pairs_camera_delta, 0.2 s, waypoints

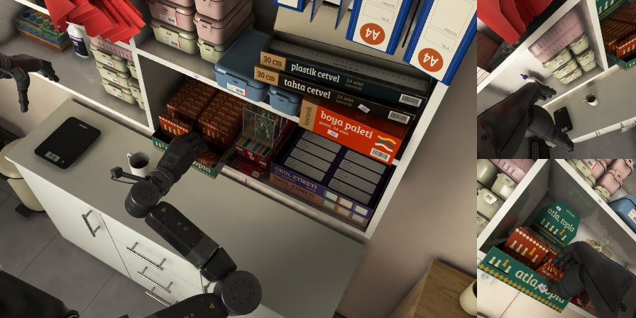R -128 -21 1234, 35 -6 94, 37 -91 -20, 35, tips 15 22 124, 21 72 125, 4 72 125, -13 73 122, -27 75 110. L -507 -170 1188, 0 59 81, -42 73 -54, 96, tips 15 12 123, 21 -106 124, 4 -106 125, -13 -107 122, -28 -104 102. Camera 1470, 0 -59 -81

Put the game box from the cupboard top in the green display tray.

R: position x=-2 y=+0 z=-4 grip=-1 thumb thumb_x=+0 thumb_y=+0 thumb_z=+0 index index_x=+0 index_y=+0 index_z=+0 middle middle_x=+0 middle_y=+0 middle_z=+0 ring ring_x=+0 ring_y=+0 ring_z=+0 little little_x=+0 little_y=+0 little_z=+0 | L: position x=+0 y=+0 z=+0
